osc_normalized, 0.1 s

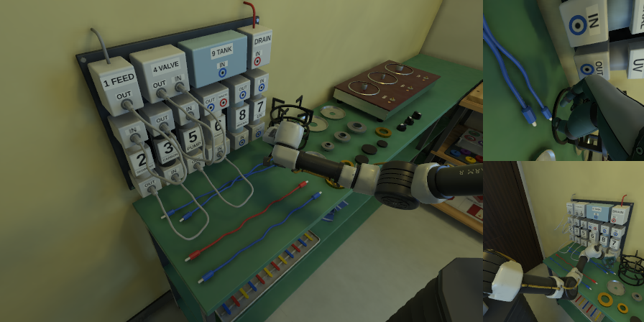R 479 -614 850, -31 -47 -83, 83 -55 0, 12, tips 15 28 124, 15 66 126, 6 43 74, -10 40 66, -21 39 60. Base. Camera 435 169 1481, 17 -72 -67, -97 -24 1

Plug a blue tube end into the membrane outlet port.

[0.003, 0.002, 0.001, 0.000, 0.000, 0.000, 0.74, 0.000, 0.000, 0.000, 0.000, 0.000, 0.000, 0.000, 0.000, 0.000, 0.000, 0.000, 0.000, 0.000, 0.000, 0.000, 0.000, 0.000, 0.000]
